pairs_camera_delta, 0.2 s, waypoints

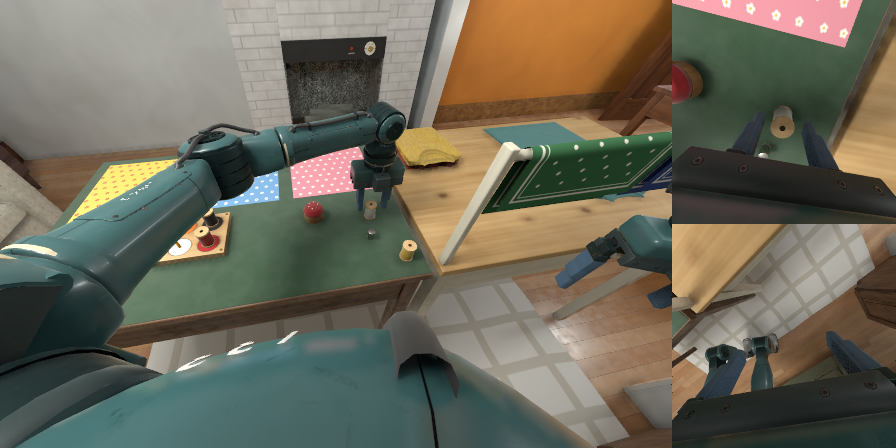R 403 94 352, 0 67 74, 97 19 -17, 110. L 90 -50 609, -1 67 74, 99 -12 12, 51. Base. Head 15 48. Camera 1241, 0 -67 -74

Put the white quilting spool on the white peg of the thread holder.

L: position x=+0 y=+16 z=+17 rotation rx=-0.3 ry=+0.0 rz=-0.2 | base forward=+0 left=+0 turn_left=+0.0
